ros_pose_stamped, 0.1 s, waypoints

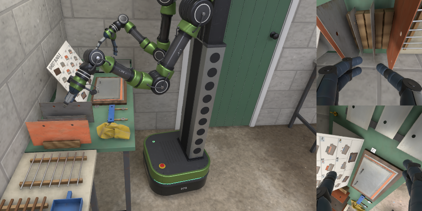R 468 -319 990, 31 24 -92, -86 -33 -38, 126, tips 0 -75 145, 12 74 146, -12 74 147. L 682 314 1005, 50 -21 -84, 32 95 -5, 28, tips 0 23 145, 12 -22 146, -12 -22 146. Base. Camera 536 1246 1583, -24 -80 -56, -97 25 5
right_pose: {position: {x: 0.4684, y: -0.3190, z: 0.9896}, orientation: {x: -0.814, y: 0.545, z: -0.065, w: 0.189}}
right_gripper: {position: 0.1261}
right_thumb: {thumb_x: 0.0000, thumb_y: -0.0751, thumb_z: 0.1453}
right_index: {index_x: 0.0115, index_y: 0.0739, index_z: 0.1465}
right_middle: {middle_x: -0.0115, middle_y: 0.0742, middle_z: 0.1467}
left_pose: {position: {x: 0.6818, y: 0.3137, z: 1.0055}, orientation: {x: 0.147, y: 0.948, z: -0.069, w: 0.275}}
left_gripper: {position: 0.0278}
left_thumb: {thumb_x: 0.0000, thumb_y: 0.0230, thumb_z: 0.1454}
left_index: {index_x: 0.0115, index_y: -0.0218, index_z: 0.1462}
left_middle: {middle_x: -0.0115, middle_y: -0.0219, middle_z: 0.1464}
base: {forward: 0.0000, left: 0.0000, turn_left: 0.000}

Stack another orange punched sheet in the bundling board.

right_pose: {position: {x: 0.4682, y: -0.3192, z: 0.9893}, orientation: {x: -0.814, y: 0.546, z: -0.062, w: 0.188}}
right_thumb: {thumb_x: 0.0000, thumb_y: -0.0757, thumb_z: 0.1452}
right_index: {index_x: 0.0115, index_y: 0.0737, index_z: 0.1465}
right_middle: {middle_x: -0.0115, middle_y: 0.0746, middle_z: 0.1461}
left_pose: {position: {x: 0.7005, y: 0.3738, z: 1.0111}, orientation: {x: 0.098, y: 0.947, z: -0.035, w: 0.305}}
left_gripper: {position: 0.0283}
left_thumb: {thumb_x: 0.0000, thumb_y: 0.0237, thumb_z: 0.1458}
left_index: {index_x: 0.0115, index_y: -0.0224, index_z: 0.1460}
left_middle: {middle_x: -0.0115, middle_y: -0.0215, middle_z: 0.1460}
base: {forward: -0.0002, left: 0.0002, turn_left: 0.000}
